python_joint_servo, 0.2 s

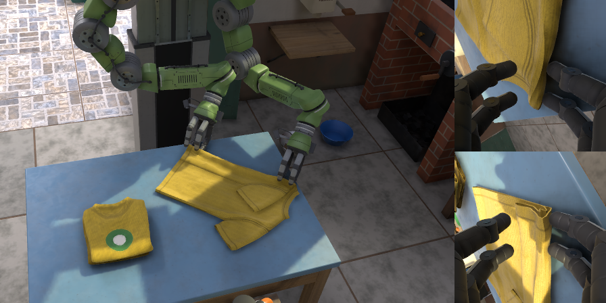R joints -79 -33 52 73 69 157 44, 273 -30 35, 53 -53 -67, -47 47 -74, 37, tips 18 -26 146, 18 27 146, -18 27 146, -18 -27 146. L joints 24 -21 31 88 74 -96 -41, 498 195 34, 52 -52 -67, -47 48 -74, 29, tips 19 23 146, 18 -21 145, -18 -22 145, -18 21 146. Torso joints 708. Base. Camera 1344 -433 1096, -65 32 -68, 37 93 8
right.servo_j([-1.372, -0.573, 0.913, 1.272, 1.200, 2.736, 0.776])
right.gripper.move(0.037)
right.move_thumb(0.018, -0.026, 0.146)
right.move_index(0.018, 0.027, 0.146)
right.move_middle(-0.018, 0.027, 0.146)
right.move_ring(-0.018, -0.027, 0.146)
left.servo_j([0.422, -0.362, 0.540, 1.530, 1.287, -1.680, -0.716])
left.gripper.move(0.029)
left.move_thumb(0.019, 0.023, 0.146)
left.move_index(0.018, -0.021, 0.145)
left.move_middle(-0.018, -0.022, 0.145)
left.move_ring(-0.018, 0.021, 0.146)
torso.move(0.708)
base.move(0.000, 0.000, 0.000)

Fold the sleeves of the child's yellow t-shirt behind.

right.servo_j([-1.404, -0.573, 0.959, 1.218, 1.160, 2.794, 0.754])
right.gripper.move(0.036)
right.move_index(0.018, 0.026, 0.146)
right.move_middle(-0.018, 0.026, 0.146)
right.move_ring(-0.018, -0.026, 0.146)
left.servo_j([0.457, -0.377, 0.552, 1.542, 1.313, -1.722, -0.718])
left.gripper.move(0.015)
left.move_thumb(0.019, 0.018, 0.144)
left.move_index(0.018, -0.014, 0.143)
left.move_middle(-0.018, -0.015, 0.143)
left.move_ring(-0.018, 0.013, 0.144)
